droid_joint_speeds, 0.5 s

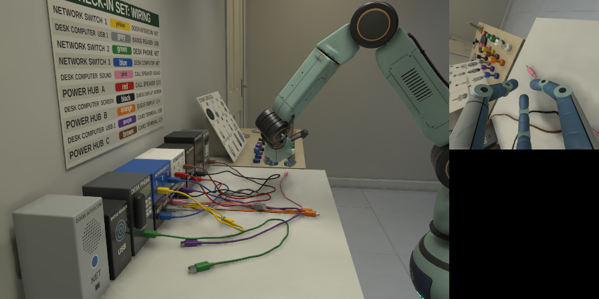R joints 13 16 114 112 -56 133, 390 -299 74, -8 -80 -59, 5 59 -81, 24, tips 0 -20 147, 17 10 146, -17 10 146. Torso joints 115. Base. Camera 354 903 381, 18 -96 -22, -98 -19 -1

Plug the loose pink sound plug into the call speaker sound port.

[0.08, 0.09, -0.04, 0.01, 0.01, 0.04, 0.83, 0.000, 0.000, 0.000, 0.000, 0.000, 0.000, 0.000, 0.000, 0.000, 0.000, 0.000, 0.000, 0.000]
